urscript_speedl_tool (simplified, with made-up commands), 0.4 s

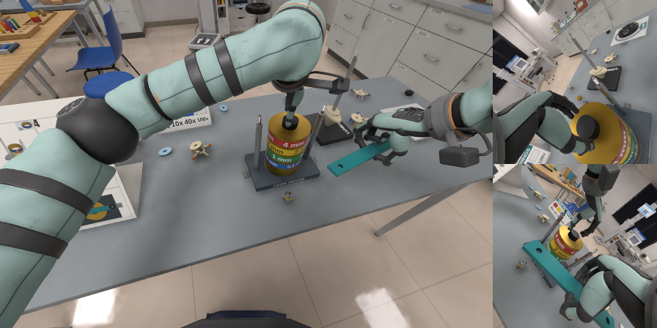R 239 280 246, 0 100 0, -46 0 89, 12, tips 14 21 91, 15 55 92, 5 37 53. L 101 274 362, 3 100 -3, -25 -3 -97, 48, tips 13 -9 105, 18 -69 105, 3 -69 106. Base. Head 0 36. Camera 476, 0 79 62, 100 0 0

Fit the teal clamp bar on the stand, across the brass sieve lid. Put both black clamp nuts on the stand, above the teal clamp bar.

right: speedl(in_tool([0.057, 0.142, -0.036, 0.00, 0.01, 0.19]), a=5)
right: rq_move(255)
right: set_thumb([0.000, 0.000, 0.000])
right: set_index([0.000, 0.000, 0.000])
right: set_middle([0.000, 0.000, 0.000])
left: speedl(in_tool([-0.182, -0.047, -0.060, 0.01, -0.02, -0.15]), a=5)
left: rq_move(102)
left: set_thumb([0.000, -0.002, 0.000])
left: set_index([0.000, 0.000, 0.000])
left: set_middle([0.000, 0.000, 0.000])
set_base([0.000, 0.000, 0.000])
set_head([0.00, 0.00])
